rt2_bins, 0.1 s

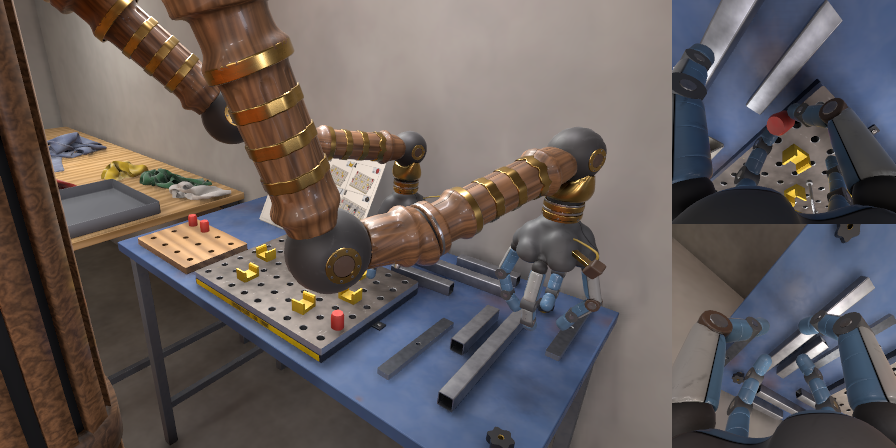R 575 -488 1005, 0 0 -100, 0 100 0, 59, tips 0 -40 179, 39 0 179, 0 40 179, -40 0 179. L 707 -106 924, -1 0 -100, -3 -100 0, 23, tips 0 20 179, 116 0 177, -1 -22 179, -115 0 177. Base. Camera -163 -663 1454, 69 61 -39, 67 -74 1

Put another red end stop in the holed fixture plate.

0 128 128 128 128 128 128 177 128 128 128 128 128 128 128 128 128 128 128 128 129 128 123 128 128 128 246 128 128 128 128 128 128 128 128 128 128 128 128 128 128 128
